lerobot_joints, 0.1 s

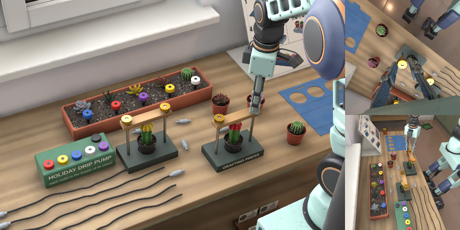R joints -14 9 -22 122 5 49 -60, 407 -40 177, 1 1 -100, -75 66 0, 35. Torso joints 291. Base. Camera -477 704 1183, 64 -36 -68, -47 -88 2
{"j1.pos": -14.4, "j2.pos": 9.0, "j3.pos": -22.4, "j4.pos": 121.8, "j5.pos": 5.1, "j6.pos": 49.4, "j7.pos": -59.6, "grip.pos": 26, "t1.pos": 290.5, "forward.pos": 0.0, "left.pos": 0.0, "turn_left.pos": 0.0}

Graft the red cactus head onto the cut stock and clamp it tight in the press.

{"j1.pos": -12.4, "j2.pos": 8.9, "j3.pos": -20.1, "j4.pos": 121.8, "j5.pos": 4.6, "j6.pos": 49.2, "j7.pos": -89.6, "grip.pos": 26, "t1.pos": 290.8, "forward.pos": -0.1, "left.pos": 0.0, "turn_left.pos": 0.0}
